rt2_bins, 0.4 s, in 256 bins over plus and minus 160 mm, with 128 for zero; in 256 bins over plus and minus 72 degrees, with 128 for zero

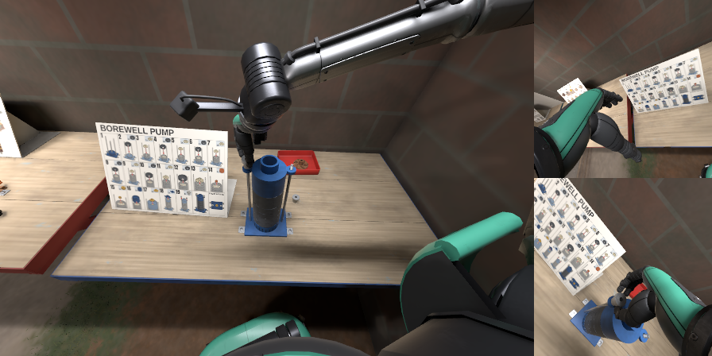R 448 -105 1038, -1 -2 -100, 100 -7 0, 26, tips 13 27 124, 24 67 125, 5 68 125, -10 43 56, -22 42 51. L 426 247 1211, 0 0 -100, -100 0 0, 96, tips 15 12 123, 21 -106 124, 4 -106 125, -13 -107 122, -28 -104 102. Base. Head -20 40. Camera 128 -29 1309, 64 -26 -72, -34 -94 4

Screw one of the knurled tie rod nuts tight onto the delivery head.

0 128 128 129 129 127 200 180 129 126 128 128 128 128 128 128 128 128 128 130 128 126 130 128 128 128 128 128 128 0 128 128 128 128 128 128 128 128 128 128 128 128 128 128 128 128 128 128 128 128
